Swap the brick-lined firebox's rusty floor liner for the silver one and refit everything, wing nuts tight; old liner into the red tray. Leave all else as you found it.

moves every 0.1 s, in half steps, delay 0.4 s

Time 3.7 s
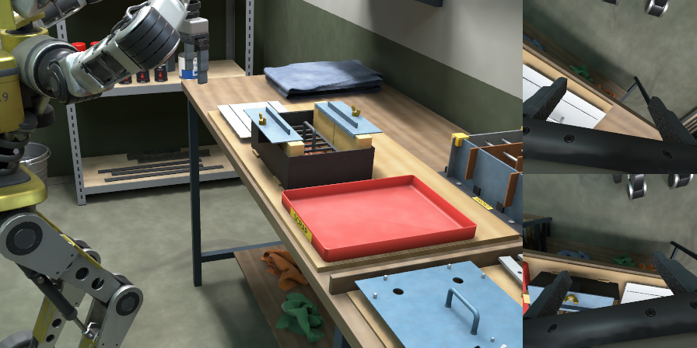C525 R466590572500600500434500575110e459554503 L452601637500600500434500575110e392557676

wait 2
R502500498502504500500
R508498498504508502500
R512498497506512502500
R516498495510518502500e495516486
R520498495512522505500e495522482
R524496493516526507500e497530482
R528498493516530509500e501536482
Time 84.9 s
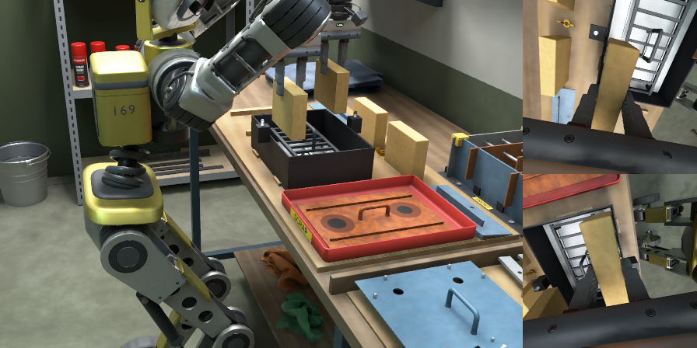C525 R523594555500600500405500470032e520538483 L550593597500600501405500470032e499543649

R496580496 L502580504e514526511
R496582496 L502584504e516528509
R496574496 L502576504e516528507
R496552498 L500554502e512520503
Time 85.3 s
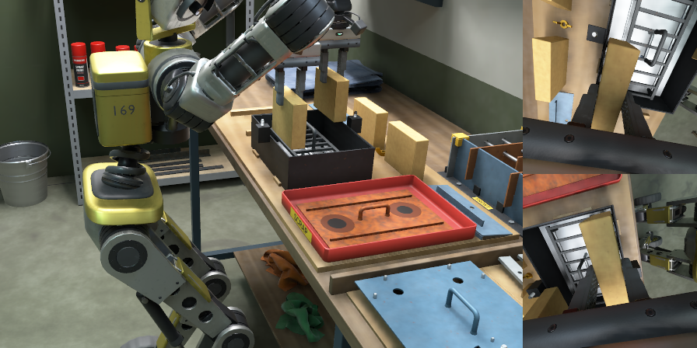C525 R523603555500600500405500470032e522541483 L550602597500600500404500470032e501547650

R496530498 L498530502e506512500
R498510498 L498508500e502504500
hold
hold
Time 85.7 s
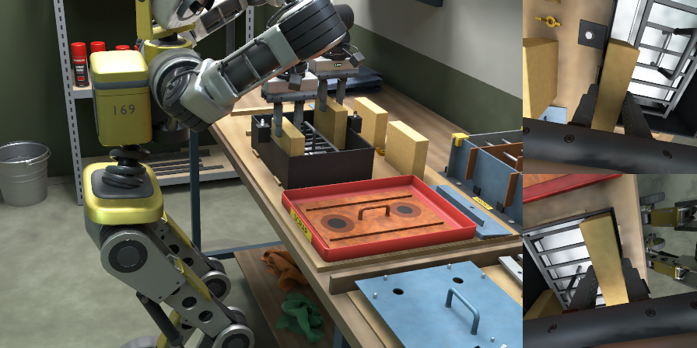C525 R522618554500600500405500470032e526544484 L551618597500600500405500470032e504551652

hold
R498502500498500500512 L500502500500500500512
hold
R500500500500500500500
hold
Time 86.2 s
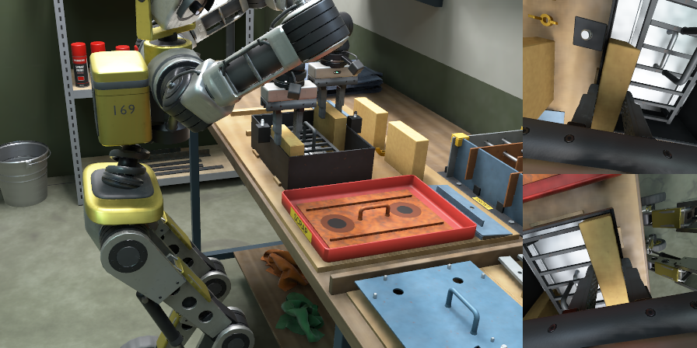C525 R522621554500600500405500470032e528545485 L551621597500600500405500470032e505553652

R500486500 L498496500
R500462500 L498486502
R510440502 L500468500
R526430505 L500452500
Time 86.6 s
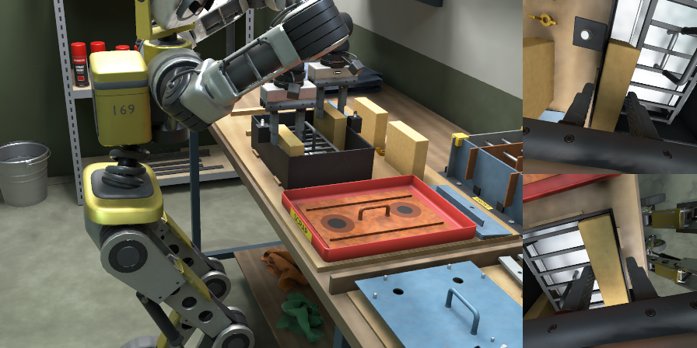C525 R522621554500600500404500470044e528545486 L551621597500600500405500470044e505553652

R554444510500500500504e494490504 L504446502
R583472518 L514450509
R605492523 L527462515500500500504
R613500523 L541480522
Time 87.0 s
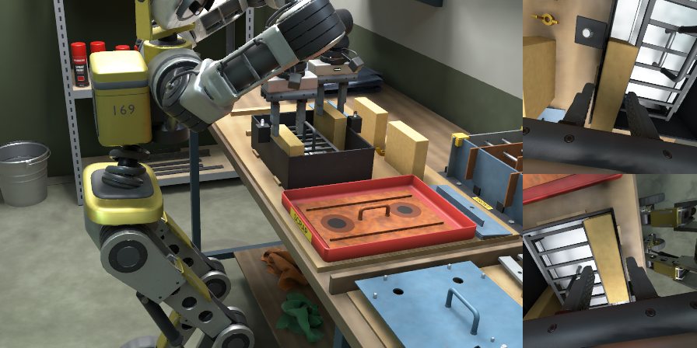C525 R523614554500600500405500470044e526543484 L550618598500600500405500470044e504552652

R613502523 L551492528
R611502525 L557498533
R613502525 L559500535
R613500525 L559500535
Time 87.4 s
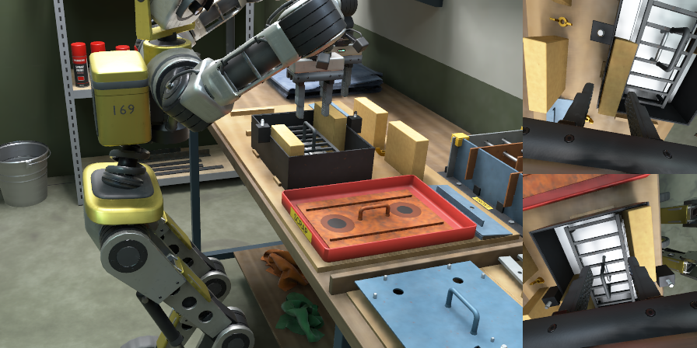C525 R542606558500600500405500470048e529544489 L554607600500600500405500470044e503550651

R613500523 L557500531
R613502523 L555504530
R599506522 L545508524
R577512519 L529510517
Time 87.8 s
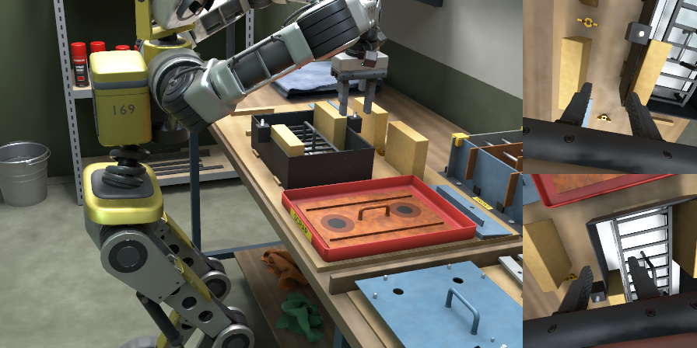C525 R566606563500600500405500470048e537548500 L566607607500600500405500470048e507554647

R550512512 L516508509
hold
hold
R500500500
